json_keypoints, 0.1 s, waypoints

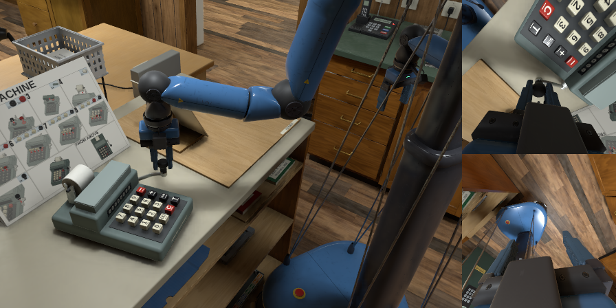R 210 -215 943, 0 0 -100, 0 -100 0, 94. L 239 575 949, 0 0 -100, 33 94 0, 26. Base. Camera -570 818 1636, 69 -38 -62, -46 -89 3
{"right": {"points": [209.8, -214.7, 1063.5, 209.7, -157.8, 943.4, 209.8, -271.8, 943.5]}, "left": {"points": [238.5, 575.5, 1069.3, 246.1, 596.8, 949.2, 231.0, 553.3, 949.4]}, "base": [0.0, 0.0, 0.000]}

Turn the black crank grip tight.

{"right": {"points": [210.1, -214.5, 1062.9, 210.2, -157.5, 942.9, 210.1, -271.5, 942.9]}, "left": {"points": [238.3, 575.6, 1069.4, 245.2, 582.3, 949.4, 231.1, 568.1, 949.5]}, "base": [0.0, -0.1, 0.000]}
